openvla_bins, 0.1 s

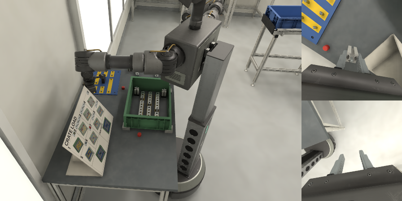R 269 -460 1947, -5 72 69, 17 -67 72, 46. L -389 -24 1466, -5 73 68, 44 63 -64, 29. Base. Camera 1096, 5 -73 -68

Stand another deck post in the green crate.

128 128 128 128 128 128 107 140 120 129 128 135 135 0 128 128 128
